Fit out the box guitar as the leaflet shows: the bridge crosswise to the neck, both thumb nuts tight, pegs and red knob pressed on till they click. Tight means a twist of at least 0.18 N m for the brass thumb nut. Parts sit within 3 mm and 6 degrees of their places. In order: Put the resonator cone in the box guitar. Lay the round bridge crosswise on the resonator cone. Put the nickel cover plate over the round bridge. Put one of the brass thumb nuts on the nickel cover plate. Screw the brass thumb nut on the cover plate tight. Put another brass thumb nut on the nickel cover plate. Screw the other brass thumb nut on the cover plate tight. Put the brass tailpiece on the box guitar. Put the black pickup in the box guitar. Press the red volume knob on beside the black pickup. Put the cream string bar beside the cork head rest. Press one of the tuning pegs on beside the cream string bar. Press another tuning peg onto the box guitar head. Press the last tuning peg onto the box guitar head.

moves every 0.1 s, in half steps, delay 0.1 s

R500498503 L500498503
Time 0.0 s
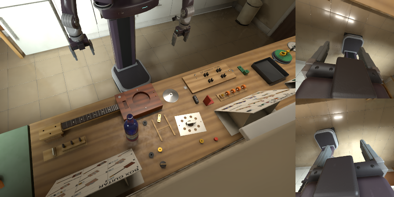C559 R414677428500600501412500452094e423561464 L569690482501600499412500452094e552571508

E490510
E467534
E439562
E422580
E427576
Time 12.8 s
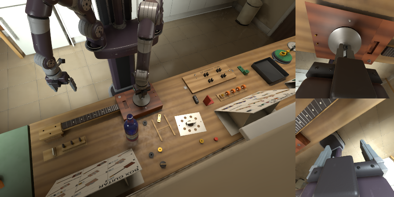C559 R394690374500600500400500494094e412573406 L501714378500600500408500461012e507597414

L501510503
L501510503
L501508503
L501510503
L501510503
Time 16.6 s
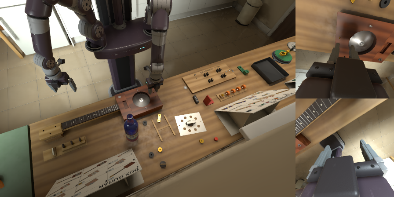C559 R394689372500600500400500494094e412573403 L520708384499600499408499461033e519590416

B551480501
B557478501
B561476501
B560477501
B558477501
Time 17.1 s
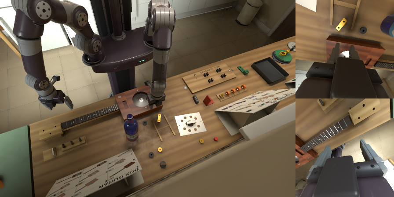C559 R396690342500600500400500493094e414573375 L521708355499600500408499461033e521590388

B552479501
B545482501
B534487500
B522492500
hold
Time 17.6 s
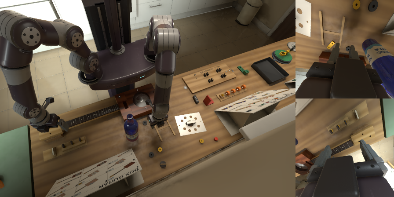C559 R397690314500600501400500493094e415573348 L522708327499600500408500460033e522589361

L502496507
hold
hold
hold
hold
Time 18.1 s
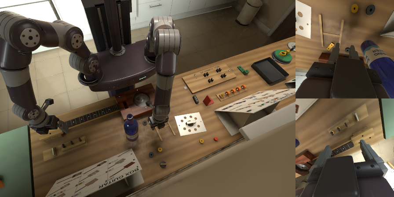C559 R397690313500600500400500493094e415573345 L523708326499600500408499460033e522589359

hold
hold
hold
hold
hold
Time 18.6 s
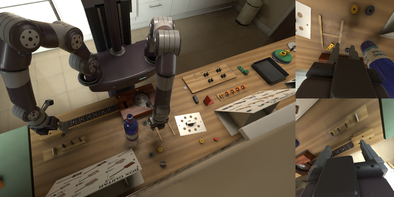C559 R397690313500600500400500493094e415573345 L523708326499600500408499460033e522589359

L508498473501492498500
L514498441499478497500
L520500414498450493500
L525500400496426488500
L527500390493410484500
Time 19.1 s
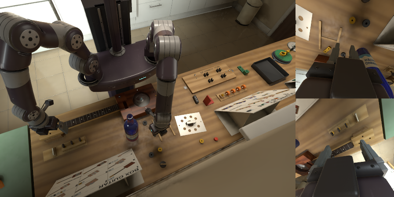C559 R397690313500600500400500493094e415573345 L525708315502600500417501445033e523594354

L528504389491406484500
L526516399489410485500
L523528412488420487500
L516540437489442489500
L509546461492464493500
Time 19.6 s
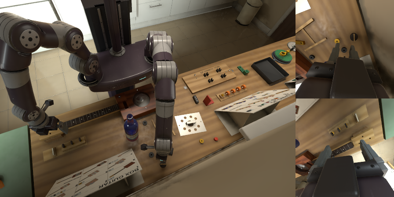C559 R397690312500600500400500493094e415573345 L532711288514599501481503402033e522613343

L505540481493482495500
L502530494
L500516500
L499508502
hold
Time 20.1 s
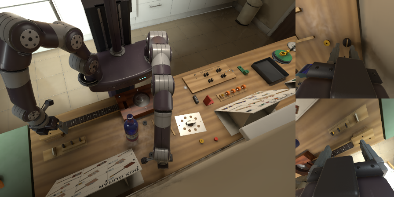C559 R397690313500600500400500493094e415573345 L533720282517598500498500400033e522625340

hold
hold
L502496501499522502520
L503496497501546503500
L503494497500566504500
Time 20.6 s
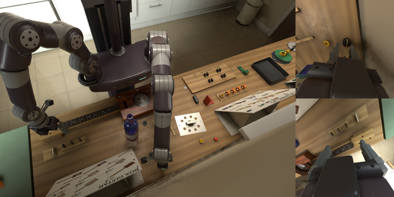C559 R397690312500600500400500493094e415573345 L533721282517599499493500400038e522625340

L501494496500576504500
L501494496499580502500
L502496494498576499500
L501496496498564499500
L503496499498550499500
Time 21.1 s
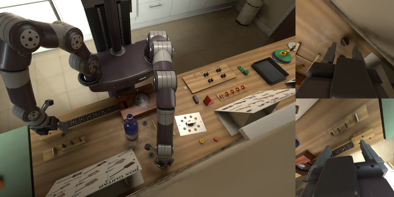C559 R397690312500600500400500493094e415573345 L533720280512599489433500426053e524620341

L503498499498532499500
L502502501498518499500
L502504501500508500500
hold
L501500503
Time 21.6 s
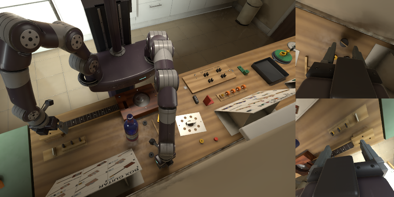C559 R397690312500600500400500493094e415573345 L534720279509599485415500447053e525620341

hold
hold
hold
L501526503500498500500
L503554503
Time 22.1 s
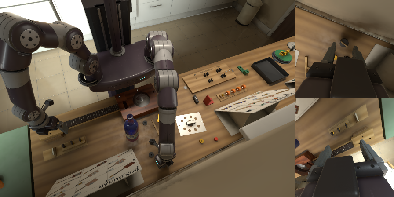C559 R397690313500600500400500493094e415573345 L534721279509599485415500447053e525620341

L503560503498498499500
L503544503
L500522504
L500508504500500500500
hold
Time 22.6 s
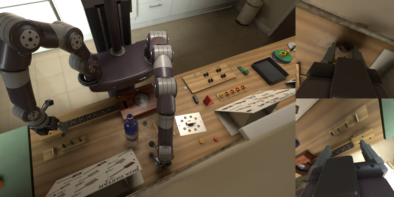C559 R397690312500600500400500493094e415573345 L534732280510598485416500446053e525629340

hold
L500496500500500500460
L500496500500500500460
L501498503500500500460
L501498503500500500490
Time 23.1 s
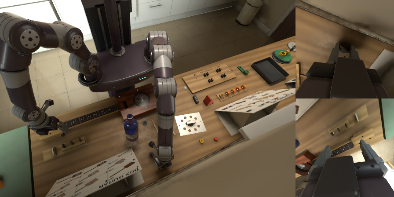C559 R397690312500600500400500493094e415573345 L534732280510599486416500446034e525630340

L501498503500500500490
L501498503498500499490
hold
hold
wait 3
L501470503
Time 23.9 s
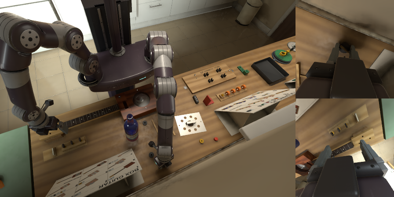C559 R397690312500600500400500493094e415573345 L534732280510598485416500446034e525629340

L502440501
L499414502
L499408502
L501412503502500501500
L501430503
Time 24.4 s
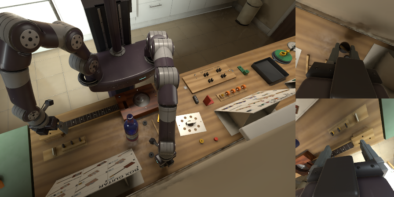C559 R397690313500600500400500493094e415573345 L534715279510598484416500446034e525617342

L501458503
hold
hold
hold
hold
B496506500
